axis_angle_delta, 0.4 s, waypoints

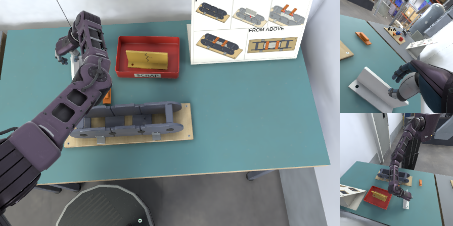R 461 -420 100, 4 6 -100, 55 83 8, 21, tips 12 23 104, 20 56 105, 5 57 105, -8 34 56, -18 33 50. Base. Camera -172 -326 1006, 25 -23 -94, -68 -73 -1

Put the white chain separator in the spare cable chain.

position: -0.3 -0.1 0.0; gripper: 2.1; thumb: 0.0 0.0 0.0; index: 0.0 0.0 0.0; middle: 0.0 0.0 0.0; little: 0.0 0.0 0.0
base: 0.0 0.0 0.0
